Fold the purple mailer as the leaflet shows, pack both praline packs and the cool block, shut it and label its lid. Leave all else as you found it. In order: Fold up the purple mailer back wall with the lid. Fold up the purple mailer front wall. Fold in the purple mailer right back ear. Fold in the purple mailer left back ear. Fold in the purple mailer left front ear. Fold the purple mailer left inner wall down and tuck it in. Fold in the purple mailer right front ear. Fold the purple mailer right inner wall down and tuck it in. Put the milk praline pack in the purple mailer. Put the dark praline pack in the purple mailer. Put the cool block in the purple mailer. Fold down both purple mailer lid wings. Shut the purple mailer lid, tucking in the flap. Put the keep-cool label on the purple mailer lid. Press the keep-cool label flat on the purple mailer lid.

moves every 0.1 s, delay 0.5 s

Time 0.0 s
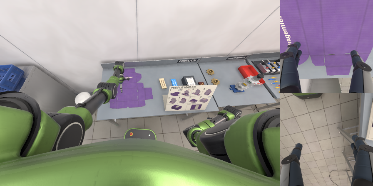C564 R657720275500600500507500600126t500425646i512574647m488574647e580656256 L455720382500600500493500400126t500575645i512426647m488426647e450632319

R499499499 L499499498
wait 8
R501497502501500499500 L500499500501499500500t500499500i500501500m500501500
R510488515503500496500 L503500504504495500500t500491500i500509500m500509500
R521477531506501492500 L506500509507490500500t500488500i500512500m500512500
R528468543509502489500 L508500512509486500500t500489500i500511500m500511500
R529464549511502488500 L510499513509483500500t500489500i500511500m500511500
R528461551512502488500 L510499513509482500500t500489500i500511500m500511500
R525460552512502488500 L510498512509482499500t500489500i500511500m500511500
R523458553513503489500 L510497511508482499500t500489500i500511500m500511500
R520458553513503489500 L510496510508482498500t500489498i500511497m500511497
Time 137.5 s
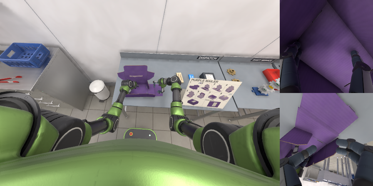C564 R542714364465593492568519429045t500468630i512530631m488530631e560656272 L482730374492599508576501565126t500576645i512425646m488426647e451657276

R498528505515477495500
R498522512509476495500t500493506 Lt500495502
R498517517505476494500t500488509
R497513520504475494500t500483511 Lt500495502i500499499
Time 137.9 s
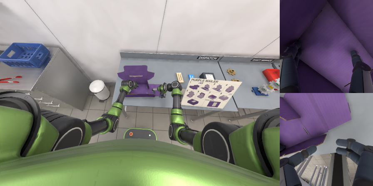C564 R543717351475597500592524467045t500468630i512530631m488530631e558659260 L482730374492599508576501565126t500576645i512425646m488425646e451657276

R496512519504475494500t500480512 Lm500509504
R496512514503479494500t500478513
R495513508t500476513
R499501507501494497500t500489503 Lm500510504
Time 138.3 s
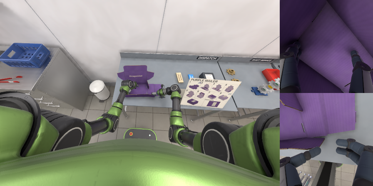C563 R543723353477596515597524498032t500481621i512530631m488530631e558659261 L481730375492599508576501565126t500575646i512425647m488425646e451657278

Rt500493502 Lt500495501
Rt500497501 Li500500499
Rt500501500 Lt500496501i500500499m500511504
Rt500504499 Li500499500
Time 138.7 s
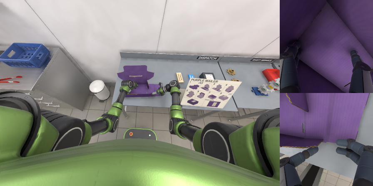C563 R543726357477596514595519525046t500467630i512530631m488530631e559657271 L482730374492599508576501565126t500575646i512425646m488425646e451657277

Rt500506498 Li500500501
R498500504500500503500t500507498 Lt500496502
R496501509500499509500t500507498
R494503515500498515500t500507498 Lm500512504
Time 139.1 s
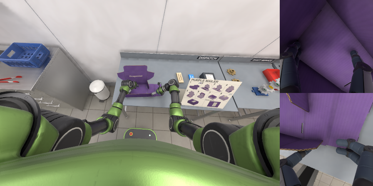C564 R543726358479597514594517530057t500456634i512530631m488530631e559656273 L482730374492599508576501565126t500575645i512426646m488425646e451657276

R493504519499497518500t500507497
R491503521499498516500t500506496 Lm500512503
R486500523500499511500t500505497
R485499520497502505500t500503498
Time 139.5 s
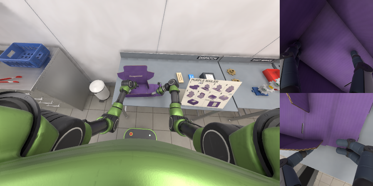C564 R543726359477596514594518531051t500462632i512530631m488530631e559656273 L482730374492599508576501565126t500575645i512426647m488425647e451657276

R486499512492507501500t500501499 Lt500495503i500499499
R490499505487511500500
R492500500484513499500t500499501 Lm500513504
R494500498483514499500t500498501 Lm500513504
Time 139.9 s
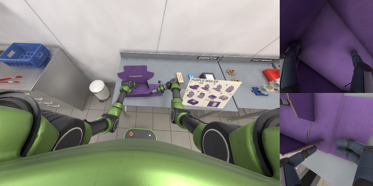C564 R540727365460591512588534533044t500469629i512530631m488530631e562652284 L482730374492599508576501565126t500575645i512426647m488425646e451657276

R494500498482514499500t500497501 Lm500513505
R494500498482514499500t500497501 Lt500495502
R494499498482514499500
R494500498483514499500t500498501 Lm500514505
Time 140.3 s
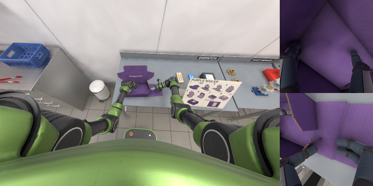C564 R536727369458591507589539523042t500472627i512530631m488530631e563648291 L482730373492599508576501565126t500575646i512427647m488425646e451657276

R494500497483514499500 Lt500495501i500499500
R488500498486512500500t500499501
R477500500491508500500
R468500498 Lm500515505
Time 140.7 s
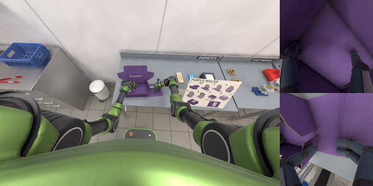C564 R535727368459591495591541501044t500469629i512530631m488530631e562647293 L482730374492599508576501565126t500575646i512426646m488425646e451657276

R464500494
R468499490500500496500
R476498489500498491500
R484496490500497485500 Lm500516505
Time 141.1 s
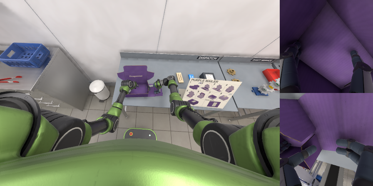C564 R532727367458589485590539480045t500468629i512530631m488530631e562646295 L482730373492599508576501565126t500575645i512426647m488425646e451657276

R488496491500497482500
R491496493502493485500
R492498495504487491500
R494499499505481498500
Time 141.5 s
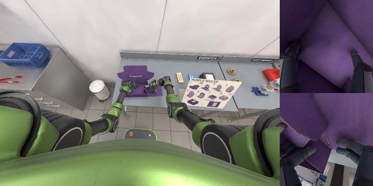C564 R522727365459590484590537478045t500468630i512530631m488530631e558648292 L482730373492599508576501565126t500575645i512426647m488425646e451657276

R495501500505477502500
R495501501505475504500 Lt500495503m500516506
R495501500505475505500
R497501501503483505500t500501500 Li500498499
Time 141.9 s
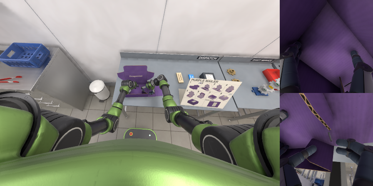C564 R518726363476596483596521483045t500468630i512530631m488530631e553650287 L482730373492599508576501565126t500575645i512427647m488425646e451657276

R501501502500496506500 Lm500517505
R505501503497509506500
R507501503495516506500
R508501503494519506500 Li500497499
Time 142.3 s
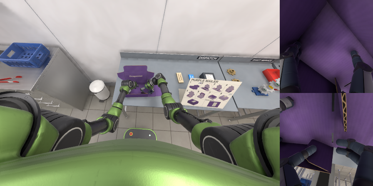C564 R517726363479596483597522509045t500468630i512530631m488530631e552648292 L482730373492599507576501565126t500575645i512427647m488425647e451657276

R507501503493520506500
R507501503493520507500
R507501503494520507500
R513501504495516505500 Lm500517504
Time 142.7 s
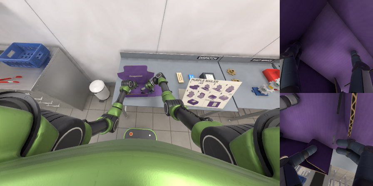C564 R517726363474595483595528513045t500469630i512530631m488530631e552645296 L482730373492599507576501565126t500575646i512427647m488426647e451657276

R522501504497510503500 Lt500494501
R530500505t500500499
R535500506
R531500505503498500500
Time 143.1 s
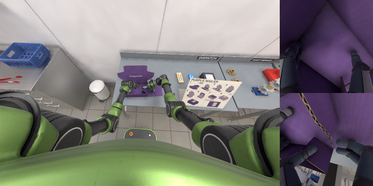C564 R519727364463591482593535489044t500469630i512530631m488530631e555647294 L482730373492599508576501565126t500575646i512426647m488426647e451657276

R522500504508494500500
R512499502513490500500t500500501 Lt500494503
R507499502516487500500 Lm500518506
R505500502517486500500
